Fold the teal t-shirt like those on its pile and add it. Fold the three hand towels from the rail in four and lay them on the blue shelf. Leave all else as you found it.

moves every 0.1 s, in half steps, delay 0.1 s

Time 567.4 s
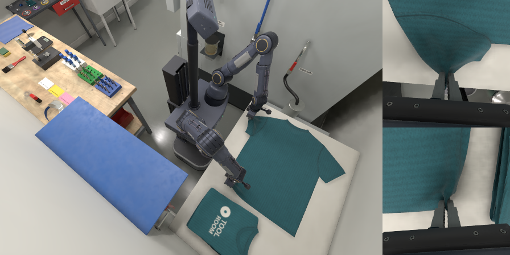C566 R557793293496600503442500418005e519671314 L604784399502600499442500419005e594659441

R516474488503500505500 L539442472500500498500
R518476488503500503500 L542446470497500497500
R519476485503500503500 L546448469
R523478484503500505500 L550454466
R523480484 L551460463500500498500e517510494
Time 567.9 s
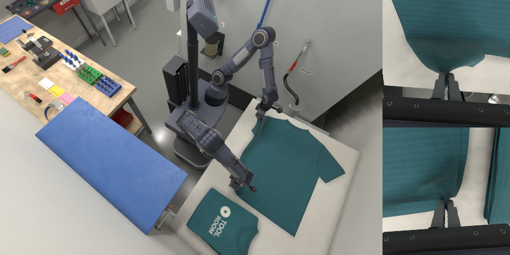C566 R562787290493600506442500418005e520671314 L614770392504600497442500419005e592657447

R525482482503500503500 L554464461
R523482482503500503500 L556466460497500497500
R524486480503500505500 L558472458
R524488480503500505500 L558478460
R526492481503500505500 L560484457499500496500
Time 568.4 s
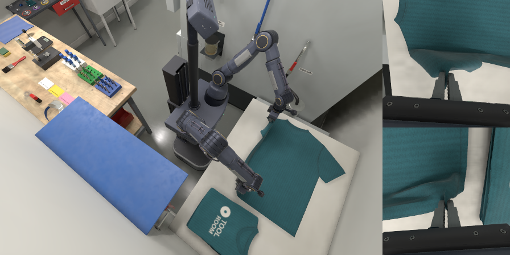C566 R568782285488599508442500418005e524674313 L629761381505600496442500419005e596660443

R526494481503500503500 L560490457
R526496481503500503500 L560496457497500497500
R526498480503500503500 L562502459
R524500480501500504500 L560508459497500497500
R525502482501500504500 L558514458
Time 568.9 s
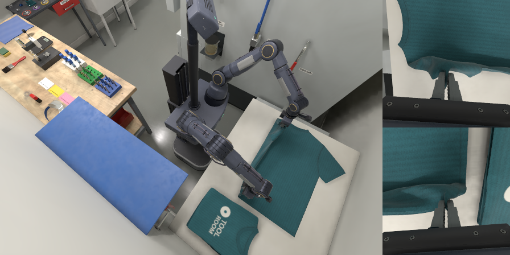C566 R576781280484598512442500418005e530681310 L645759370507600495442500419005e604667434

R525506482503500505500 L554518461
R525508482503500505500 L554524461497500497500
R523510482503500503500 L553530463
R521512485503500503500 L551534463497500497500
R519514485503500503500 L548538466
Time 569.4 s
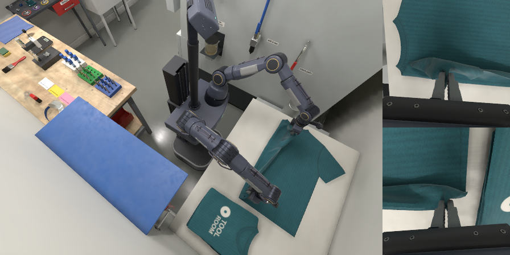C566 R582783274480597514442500418005e537690308 L660764359509599494442500419005e611679423

R520518487503500503500 L546544469497500497500
R518518488503500503500 L543548472
R516518488503500505500 L537548475
R514518491 L532550478499500496500
R512520491501500504500 L528550481
